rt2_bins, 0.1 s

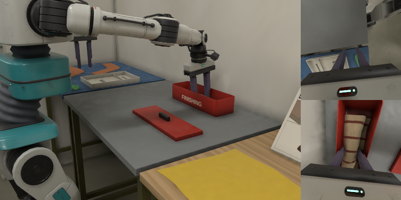R 647 -238 28, 12 -2 -99, -98 16 -12, 53. L 363 258 142, 0 0 -100, -98 20 0, 40. Base. Camera -275 -1025 408, 60 74 -31, 77 -63 -1

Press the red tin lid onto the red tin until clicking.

0 128 128 128 128 128 128 138 128 128 128 128 128 128 175 128 128 128
